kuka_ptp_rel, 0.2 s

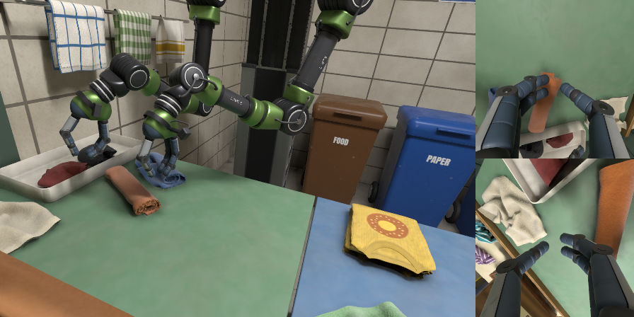R joints 4 1 119 -22 -65 -157, 561 -309 967, 27 -14 -95, -84 45 -31, 17, tips 0 -18 146, 12 17 146, -12 17 147. L joints -42 15 100 -21 -72 -154, 521 -112 945, 13 -3 -99, 96 -26 14, 17, tips 0 18 145, 12 -17 147, -12 -17 147. Torso joints 656. Base. Camera 1011 264 1273, -86 -29 -43, -36 93 8

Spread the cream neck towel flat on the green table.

R: PTP_REL {A1 -0.20, A2 0.40, A3 -0.60, A4 -0.59, A5 -0.14, A6 0.68}
R: GRIP(27.9)
R: SET_thumb({thumb_x 0.0, thumb_y -6.3, thumb_z -0.4})
R: SET_index({index_x 0.0, index_y 4.5, index_z -0.1})
R: SET_middle({middle_x 0.0, middle_y 4.9, middle_z -0.1})
L: PTP_REL {A1 0.47, A2 -0.33, A3 0.50, A4 0.36, A5 -0.02, A6 -0.48}
L: GRIP(37.5)
L: SET_thumb({thumb_x 0.0, thumb_y 10.9, thumb_z 0.0})
L: SET_index({index_x 0.0, index_y -11.1, index_z 0.0})
L: SET_middle({middle_x 0.0, middle_y -10.5, middle_z -0.1})
